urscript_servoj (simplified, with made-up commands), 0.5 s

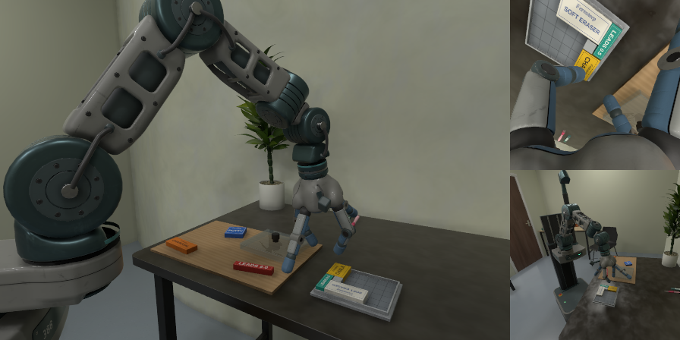R joints 12 -26 30 100 1 38 -98, 670 71 83, 21 3 -98, -36 93 -5, 45, tips 0 -32 158, 123 0 139, 0 32 157, -124 0 138. Torso joints 522. Camera 313 -456 355, 35 92 -17, 93 -36 -2
servoj([0.2079, -0.4536, 0.5189, 1.7449, 0.0225, 0.6635, -1.7187])
rq_move(184)
set_thumb([0.000, -0.032, 0.158])
set_index([0.123, 0.000, 0.139])
set_middle([0.000, 0.032, 0.157])
set_ring([-0.124, 0.000, 0.138])
set_torso([0.522])

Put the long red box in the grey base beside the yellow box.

servoj([0.1431, -0.5228, 0.2192, 2.1519, 0.0675, 0.4438, -1.0991])
set_thumb([0.000, -0.031, 0.158])
set_index([0.124, 0.000, 0.139])
set_ring([-0.124, 0.000, 0.139])
